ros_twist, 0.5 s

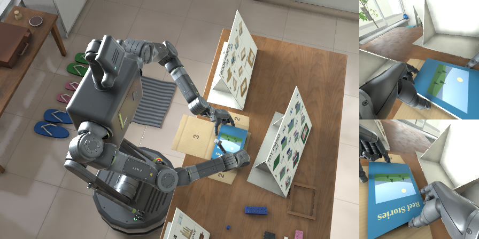R 520 125 24, -13 11 -99, 67 74 -1, 53, tips 13 0 126, 18 93 128, 6 44 74, -10 40 66, -22 39 60. L 425 269 23, 32 -28 -90, -66 -75 0, 58, tips 15 3 125, 18 -96 127, 6 -44 74, -10 -40 66, -22 -39 60. Base. Camera 507 -654 1754, -16 46 -88, 94 33 0

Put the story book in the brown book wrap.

right_twist: {linear: {x: 0.027, y: -0.042, z: 0.052}, angular: {x: -0.02, y: 0.00, z: -0.03}}
right_gripper: {position: 0.024}
right_thumb: {thumb_x: -0.009, thumb_y: 0.045, thumb_z: -0.003}
right_index: {index_x: -0.005, index_y: -0.047, index_z: 0.003}
right_middle: {middle_x: 0.000, middle_y: 0.000, middle_z: -0.005}
right_ring: {ring_x: 0.000, ring_y: 0.000, ring_z: -0.004}
right_little: {little_x: 0.002, little_y: 0.000, little_z: -0.006}
left_twist: {linear: {x: -0.025, y: 0.034, z: 0.060}, angular: {x: -0.01, y: 0.00, z: -0.10}}
left_gripper: {position: 0.059}
left_thumb: {thumb_x: -0.001, thumb_y: -0.010, thumb_z: 0.000}
left_index: {index_x: -0.008, index_y: -0.017, index_z: -0.003}
left_middle: {middle_x: 0.000, middle_y: 0.000, middle_z: 0.000}
left_ring: {ring_x: 0.000, ring_y: 0.000, ring_z: 0.000}
left_little: {little_x: 0.000, little_y: 0.000, little_z: 0.000}
cmd_vel: {linear: {x: 0.000, y: 0.000}, angular: {z: 0.000}}
